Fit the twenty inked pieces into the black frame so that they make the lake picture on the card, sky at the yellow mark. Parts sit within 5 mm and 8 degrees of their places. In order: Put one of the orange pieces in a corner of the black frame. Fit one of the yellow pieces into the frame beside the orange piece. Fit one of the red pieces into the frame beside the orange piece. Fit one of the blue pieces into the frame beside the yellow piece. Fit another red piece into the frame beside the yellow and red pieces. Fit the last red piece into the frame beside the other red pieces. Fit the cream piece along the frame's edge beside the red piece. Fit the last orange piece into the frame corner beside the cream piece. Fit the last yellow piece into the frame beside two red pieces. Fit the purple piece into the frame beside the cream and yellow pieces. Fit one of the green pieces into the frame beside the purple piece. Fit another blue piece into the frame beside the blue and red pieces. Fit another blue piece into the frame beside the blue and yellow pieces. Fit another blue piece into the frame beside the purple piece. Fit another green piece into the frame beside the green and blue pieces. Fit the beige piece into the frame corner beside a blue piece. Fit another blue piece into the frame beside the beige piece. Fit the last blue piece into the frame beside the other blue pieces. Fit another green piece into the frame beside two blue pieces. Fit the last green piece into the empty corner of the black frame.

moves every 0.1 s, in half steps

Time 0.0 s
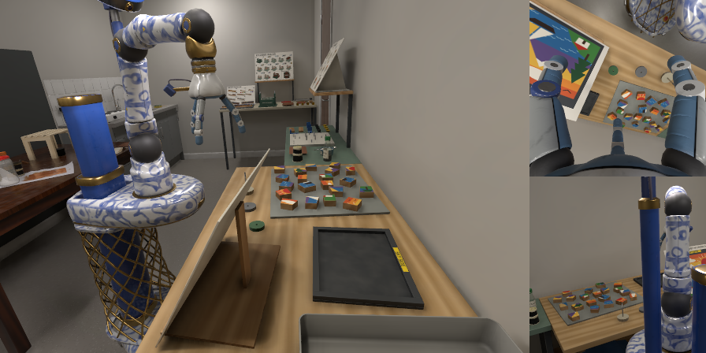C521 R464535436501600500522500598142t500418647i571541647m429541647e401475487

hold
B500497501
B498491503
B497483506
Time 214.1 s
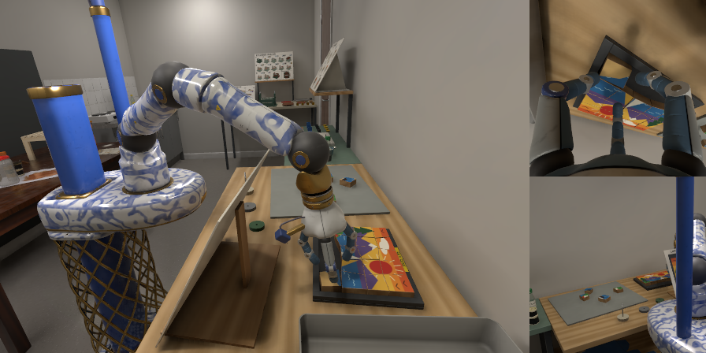C521 R532595374520598502511496599060t500462647i533519647m467519646e454503409

R530480589501494498500i502501500m498501500
R537482604503494497500
R538486610505494496500
R541488611505492494500
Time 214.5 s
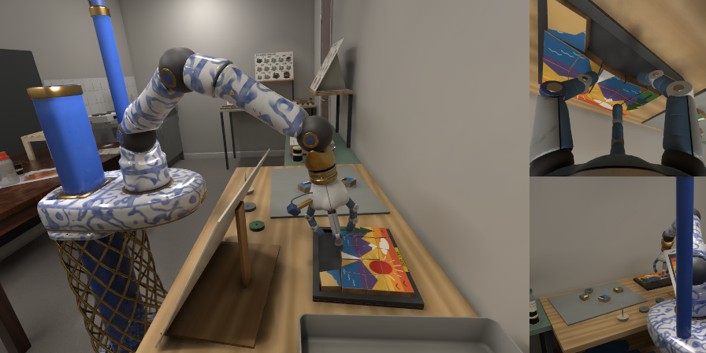C521 R540591396522597505507494600064t500460647i535520647m465520646e456496417

R542488613505492494500
R540490615505492496500
R542490615505492496500
R542492615505492494500
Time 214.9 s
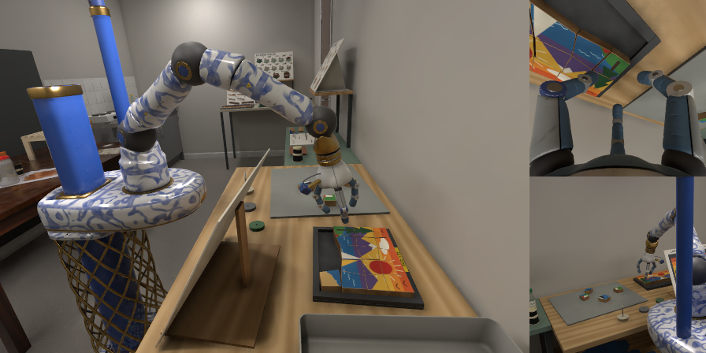C521 R549589422525596509501490600064t500460647i535520647m465520646e461494427

R540494615505492494500
R540494615505492494500
R542496615505492494500
R542496615507492496500
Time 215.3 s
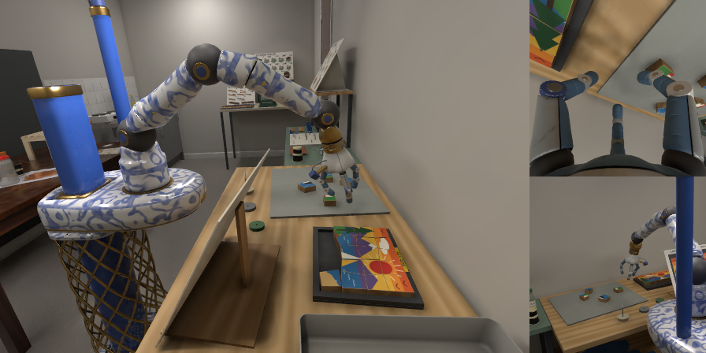C521 R559588448528595514494487599064t500460647i535520647m465520646e467495437

R542496613507492496500
R542498613505492494500
R542500615505492494500
R542502613505492494500
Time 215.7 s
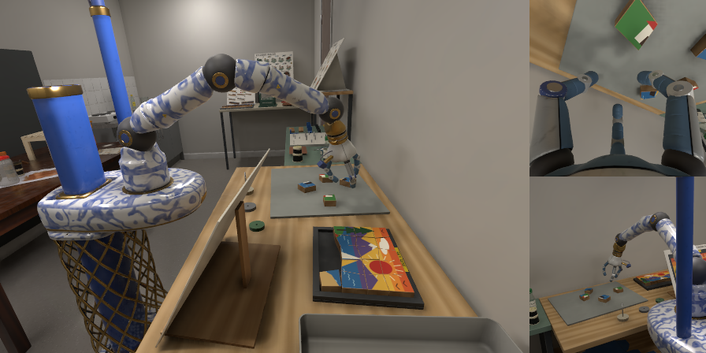C521 R568588474530593520487483598064t500460647i535520647m465520646e475501449

R540504609505492494500
R539506605505494494500
R534508594507494494500
R529508579507492494500
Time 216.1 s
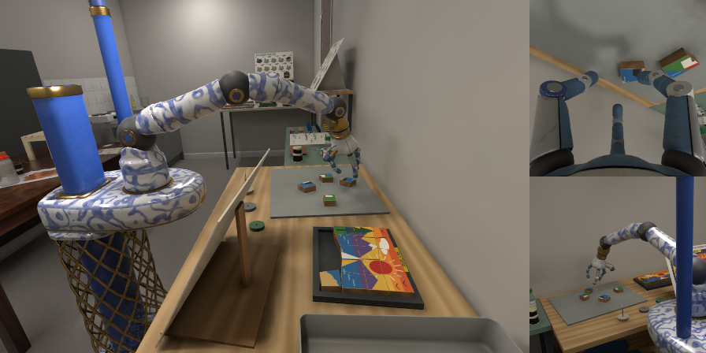C521 R577589497531592525481480596064t500460647i535520647m465520646e481512462

R524510560505494494500
R517512545503496497500
R510512528503498497500
R506510513
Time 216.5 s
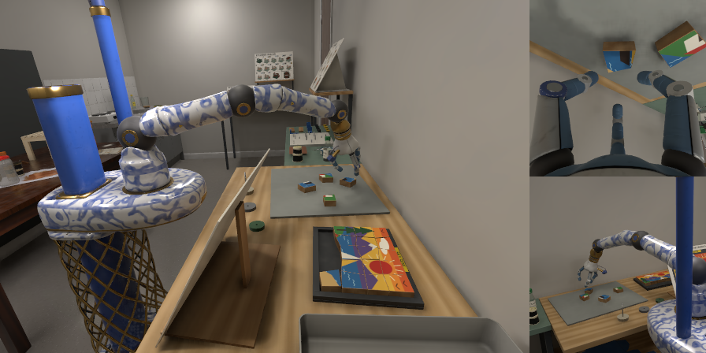C521 R581591508532590528477478595064t500460647i535520647m465520646e483520469

hold
R501500502
R500498500500498500500
hold
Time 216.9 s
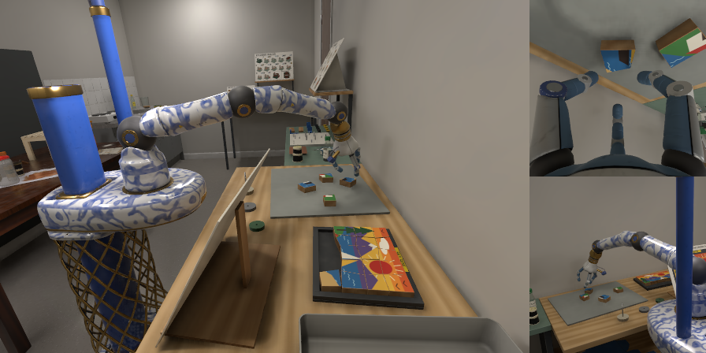C521 R581592509533590529477478595064t500460647i535520647m465520646e483521469

hold
R498514499499500498500
R497528497
R497534497
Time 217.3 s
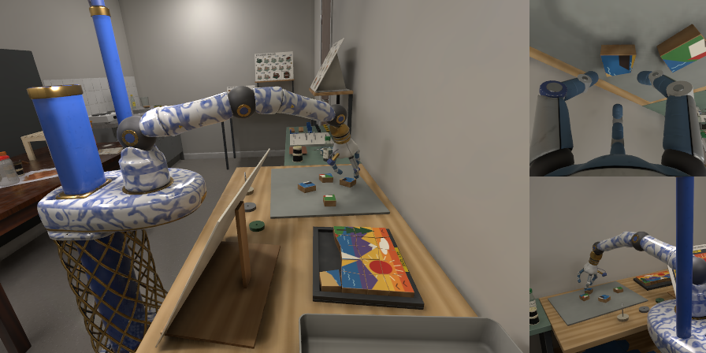C521 R581595508533590529476479595064t500460647i535520647m465520646e483522469

R498532499t500503500i497499500m502499500
R500524500t500506500i496497500m504498500
R500516500i496497500
Rt500506500i496497500m504498500
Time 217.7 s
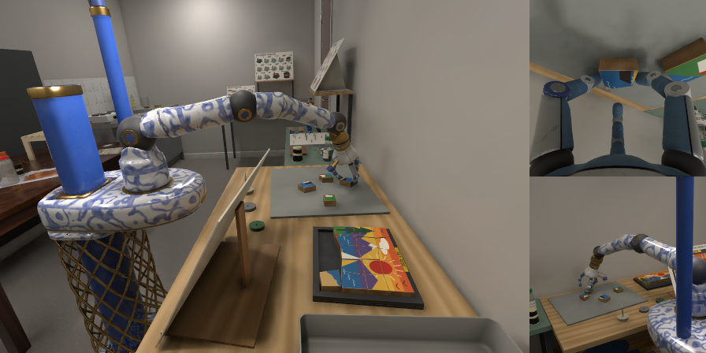C521 R581601508533590529476479595056t500465647i531518647m468518646e484524469

Rt500505500i495498500m504498500
R500500500t500501500i499500500m504498500
Rt500502499i498498499m501499500
Rt500506498i494495498m504497499
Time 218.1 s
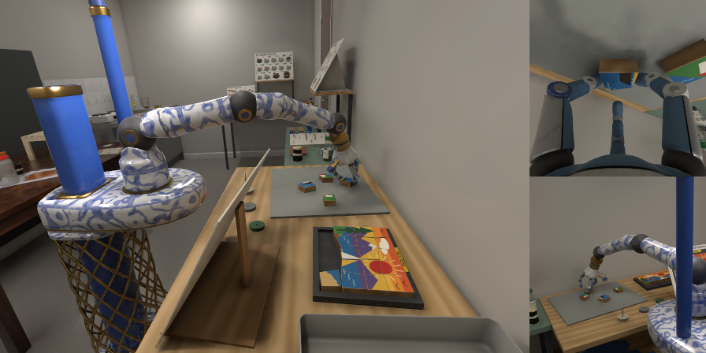C521 R581601508533590529476479595051t500467647i530518647m472516646e484524469

Rt500508498i491493497m507496498
hold
Rt500508498i492492497
R500498500
